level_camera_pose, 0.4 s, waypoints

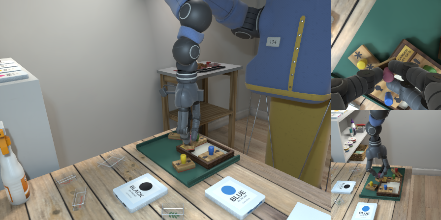R 53 347 701, 0 100 2, 38 -2 92, 4, tips 0 -15 177, 15 13 178, -15 12 178. Camera 441, -2 34 94, 100 5 0
R513587425500600502538498592004t500500500i500500500m500500500

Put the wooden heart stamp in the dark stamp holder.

R519590426500600503494497600000t500505498i500495498m500496499
